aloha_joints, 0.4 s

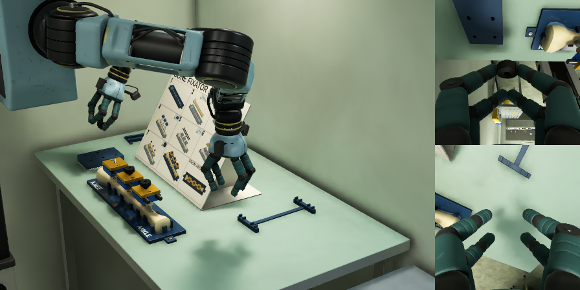R joints 85 48 -117 106 -102 62 -58, 423 -197 140, 0 0 -100, 50 -87 0, 38, tips 18 -27 131, 19 27 131, -19 26 131, -19 -26 131. L joints 51 67 -77 100 -93 95 -57, 317 339 152, -50 0 -87, 1 -100 -1, 20, tips 19 17 130, 19 -19 130, -19 -6 126, -19 7 126. Torso joints 909. Base. Camera -315 -1367 795, 48 79 -37, 85 -52 0
[0.892, 1.167, -1.351, 1.745, -1.624, 1.652, -0.993, 0.18, 0.019, 0.017, 0.130, 0.019, -0.019, 0.130, -0.019, -0.006, 0.126, -0.019, 0.007, 0.126, 1.492, 0.830, -2.035, 1.848, -1.783, 1.084, -1.006, 0.34, 0.018, -0.027, 0.131, 0.019, 0.027, 0.131, -0.019, 0.026, 0.131, -0.019, -0.026, 0.131, 0.909, 0.000, 0.000, 0.000]

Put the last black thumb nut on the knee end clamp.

[0.889, 0.937, -1.429, 1.929, -1.769, 1.739, -0.884, 0.05, 0.019, 0.011, 0.129, 0.019, -0.007, 0.126, -0.019, -0.008, 0.127, -0.019, 0.008, 0.128, 1.492, 0.831, -2.035, 1.849, -1.784, 1.083, -1.007, 0.35, 0.018, -0.028, 0.131, 0.019, 0.027, 0.131, -0.019, 0.026, 0.130, -0.019, -0.026, 0.131, 0.909, 0.000, 0.000, 0.000]
